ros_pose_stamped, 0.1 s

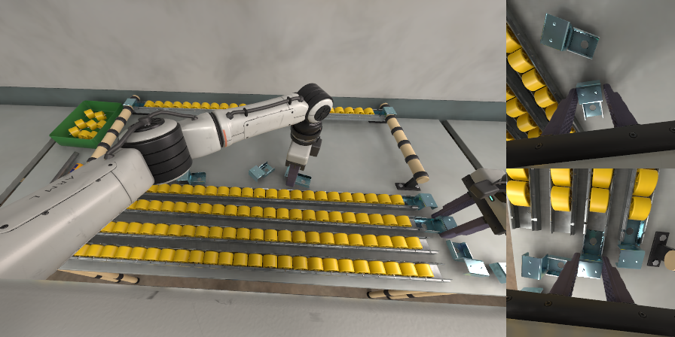R 348 -482 21, 0 1 -100, 100 -6 0, 40. L 487 -102 19, 0 -1 -100, 96 -30 0, 50. Base. Head 3 54. Camera 143 3 526, 58 3 -81, 5 -100 0
right_pose: {position: {x: 0.3479, y: -0.4823, z: 0.0211}, orientation: {x: -0.726, y: -0.687, z: -0.002, w: 0.001}}
right_gripper: {position: 0.0396}
left_pose: {position: {x: 0.4872, y: -0.1016, z: 0.0191}, orientation: {x: 0.805, y: 0.593, z: -0.003, w: 0.003}}
left_gripper: {position: 0.0496}
base: {forward: 0.0000, left: 0.0000, turn_left: 0.000}
head: {pan: 0.050, tilt: 0.949}

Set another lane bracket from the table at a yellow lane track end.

right_pose: {position: {x: 0.3523, y: -0.4731, z: 0.0221}, orientation: {x: -0.715, y: -0.699, z: -0.003, w: 0.001}}
right_gripper: {position: 0.0297}
left_pose: {position: {x: 0.4872, y: -0.1014, z: 0.0193}, orientation: {x: 0.805, y: 0.593, z: -0.003, w: 0.003}}
base: {forward: -0.0001, left: 0.0000, turn_left: 0.000}
head: {pan: 0.052, tilt: 0.949}
